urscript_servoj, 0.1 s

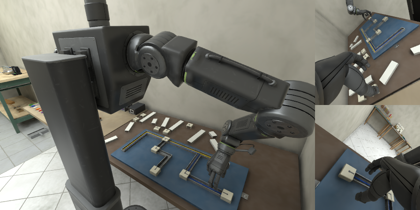R joints 17 74 -67 105 84 -77 -142, 195 -368 46, 0 1 -100, -98 19 1, 57, tips 12 4 104, 20 74 105, 6 74 106, -9 34 52, -18 33 48. L joints 67 80 -104 104 122 -44 -88, 361 319 139, 0 0 -100, -9 100 0, 50, tips 13 -8 105, 20 -71 105, 5 -70 105, -9 -34 56, -18 -33 50. Torso joints 876. Base. Camera -282 -465 580, 72 56 -42, 60 -80 -5
servoj([0.2914, 1.2872, -1.1629, 1.8384, 1.4593, -1.3525, -2.4803]) # right
rq_move(74) # right
set_thumb([0.012, 0.004, 0.104]) # right
set_index([0.020, 0.074, 0.105]) # right
set_middle([0.006, 0.074, 0.106]) # right
set_ring([-0.009, 0.034, 0.052]) # right
set_little([-0.018, 0.033, 0.048]) # right
servoj([1.1650, 1.3944, -1.8077, 1.8103, 2.1346, -0.7607, -1.5309]) # left
rq_move(96) # left
set_thumb([0.013, -0.008, 0.105]) # left
set_index([0.020, -0.071, 0.105]) # left
set_middle([0.005, -0.070, 0.105]) # left
set_ring([-0.009, -0.034, 0.056]) # left
set_little([-0.018, -0.033, 0.050]) # left
set_torso([0.876])
set_base([0.000, 0.000, 0.0000])

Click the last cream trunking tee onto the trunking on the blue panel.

servoj([0.3368, 1.2060, -1.1527, 1.8299, 1.5946, -1.2560, -2.1663]) # right
set_thumb([0.013, 0.005, 0.104]) # right
set_middle([0.006, 0.075, 0.105]) # right
set_ring([-0.009, 0.034, 0.054]) # right
set_little([-0.019, 0.034, 0.048]) # right
servoj([1.1647, 1.3946, -1.8080, 1.8107, 2.1345, -0.7598, -1.5315]) # left
rq_move(95) # left
set_thumb([0.012, -0.008, 0.104]) # left
set_middle([0.005, -0.071, 0.105]) # left
set_ring([-0.009, -0.034, 0.055]) # left
set_little([-0.017, -0.033, 0.050]) # left
set_base([0.000, 0.000, -0.0001])
